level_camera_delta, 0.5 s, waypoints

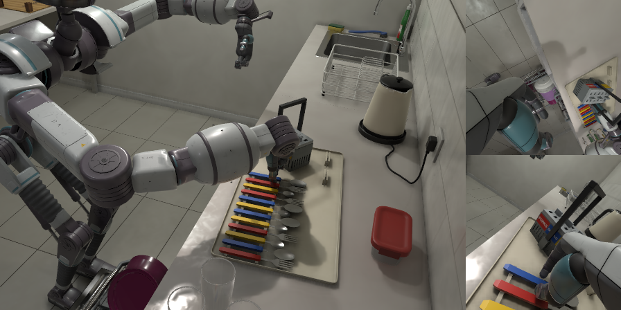R 185 771 1051, 2 100 3, 34 -4 94, 4, tips 22 41 153, 24 75 155, 9 55 93. L 73 560 1511, -17 0 -99, -1 -100 0, 29, tips 22 -34 153, 30 -82 155, 6 -83 154. Base. Camera 1699, 4 56 83, 100 -7 0

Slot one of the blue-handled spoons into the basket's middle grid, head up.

R499505502500500500496t499504500i500496500m499500500 L500500500500500500501t500500500i500501500m500500500 B500500500
